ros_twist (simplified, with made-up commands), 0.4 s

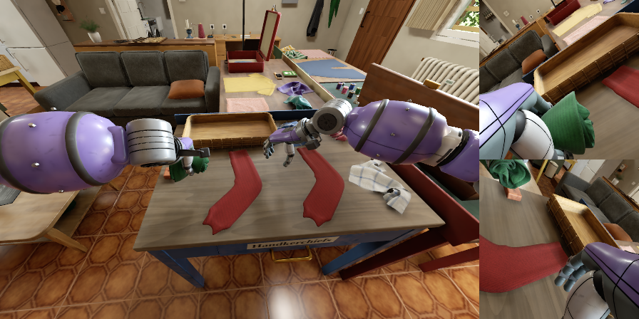R 562 -168 877, 0 0 -100, 70 71 0, 53, tips 15 13 124, 21 80 125, 4 81 125, -13 80 122. L 520 112 909, 7 0 -100, -100 -6 -7, 19, tips 15 -28 125, 21 -62 125, 4 -62 125, -12 -57 122. Base. Head -5 45. Camera 182 -6 1267, 70 -6 -71, -9 -100 0

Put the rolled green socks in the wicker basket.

right_twist: {linear: {x: 0.000, y: 0.000, z: 0.000}, angular: {x: 0.00, y: 0.00, z: 0.00}}
right_gripper: {position: 0.052}
right_thumb: {thumb_x: 0.000, thumb_y: 0.000, thumb_z: 0.000}
right_index: {index_x: 0.000, index_y: 0.000, index_z: 0.000}
right_middle: {middle_x: 0.000, middle_y: 0.000, middle_z: 0.000}
right_ring: {ring_x: 0.000, ring_y: 0.000, ring_z: 0.000}
left_twist: {linear: {x: 0.000, y: 0.000, z: 0.000}, angular: {x: 0.00, y: 0.00, z: 0.00}}
left_gripper: {position: 0.016}
left_thumb: {thumb_x: 0.000, thumb_y: 0.000, thumb_z: 0.000}
left_index: {index_x: 0.000, index_y: 0.000, index_z: 0.000}
left_middle: {middle_x: 0.000, middle_y: 0.000, middle_z: 0.000}
left_ring: {ring_x: 0.000, ring_y: 0.000, ring_z: 0.000}
cmd_vel: {linear: {x: 0.008, y: -0.026}, angular: {z: 0.000}}
head: {pan: 0.00, tilt: 0.00}
